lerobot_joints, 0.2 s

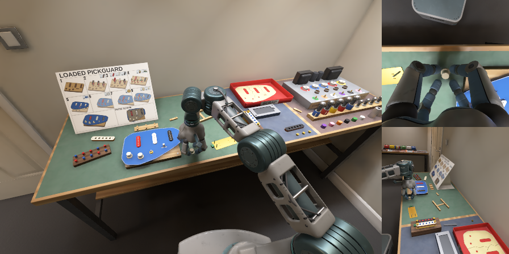R joints 82 -111 59 31 -53 90 26, 488 133 29, 0 0 -100, 55 84 0, 34, tips 0 -27 158, 26 0 157, 0 27 157, -26 0 157. Torso joints 437. Base. Head -3 44. Camera 22 159 614, 72 -3 -69, -5 -100 0
{"j1.pos": 81.8, "j2.pos": -111.4, "j3.pos": 58.7, "j4.pos": 31.3, "j5.pos": -53.0, "j6.pos": 90.1, "j7.pos": 25.7, "grip.pos": 21, "thumb_x.pos": 0.0, "thumb_y.pos": -26.7, "thumb_z.pos": 157.6, "index_x.pos": 26.3, "index_y.pos": 0.0, "index_z.pos": 157.4, "middle_x.pos": 0.0, "middle_y.pos": 26.7, "middle_z.pos": 157.2, "ring_x.pos": -26.2, "ring_y.pos": 0.0, "ring_z.pos": 157.4, "t1.pos": 437.4, "forward.pos": 0.0, "left.pos": 0.0, "turn_left.pos": 0.0, "pan.pos": -2.7, "tilt.pos": 44.0}

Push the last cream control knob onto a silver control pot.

{"j1.pos": 83.1, "j2.pos": -112.4, "j3.pos": 60.7, "j4.pos": 29.3, "j5.pos": -53.6, "j6.pos": 90.0, "j7.pos": 26.0, "grip.pos": 21, "thumb_x.pos": 0.0, "thumb_y.pos": -26.6, "thumb_z.pos": 157.6, "index_x.pos": 26.7, "index_y.pos": 0.0, "index_z.pos": 156.7, "middle_x.pos": 0.0, "middle_y.pos": 27.6, "middle_z.pos": 157.2, "ring_x.pos": -26.0, "ring_y.pos": 0.0, "ring_z.pos": 157.5, "t1.pos": 437.5, "forward.pos": 0.0, "left.pos": 0.0, "turn_left.pos": 0.0, "pan.pos": -2.6, "tilt.pos": 44.0}
